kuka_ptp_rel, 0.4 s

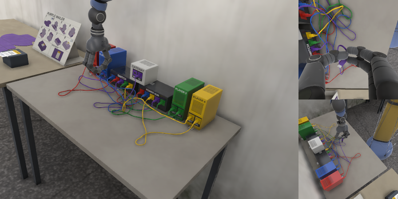R joints 79 76 -101 108 -71 -10 -12, 586 -581 179, 1 -2 -100, -67 74 -2, 0, tips 0 -12 159, 15 5 160, -15 7 160. Torso joints 919. Base. Camera -518 -732 673, 86 -9 -50, -4 -99 11

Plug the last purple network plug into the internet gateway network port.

PTP_REL {A1 -2.89, A2 2.14, A3 2.28, A4 -5.03, A5 1.83, A6 1.14, A7 23.47}
SET_thumb({thumb_x 0.0, thumb_y 2.0, thumb_z -1.4})
SET_index({index_x 0.0, index_y -2.1, index_z -1.3})
SET_middle({middle_x 0.0, middle_y -2.3, middle_z -1.5})
